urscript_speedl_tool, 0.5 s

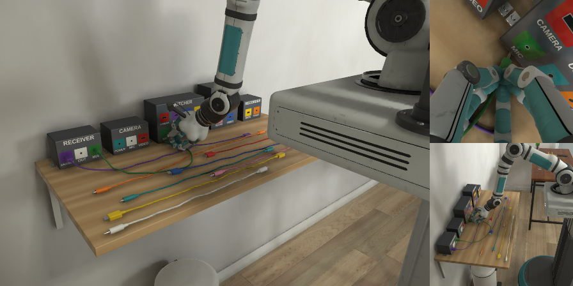R -125 399 991, -62 66 42, 71 23 67, 5, tips 0 -11 146, 5 -2 145, 7 8 145, -3 9 145, -8 -5 145. Base. Camera 1336, 0 38 93, 100 -1 0

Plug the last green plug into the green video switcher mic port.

speedl(in_tool([0.003, -0.001, -0.001, 0.00, 0.00, 0.00]), a=5)
rq_move(210)
set_thumb([0.000, 0.005, -0.005])
set_index([-0.006, 0.002, -0.008])
set_middle([-0.004, -0.006, -0.007])
set_ring([0.004, -0.005, -0.008])
set_little([0.007, 0.003, -0.008])
set_base([0.000, 0.000, 0.000])
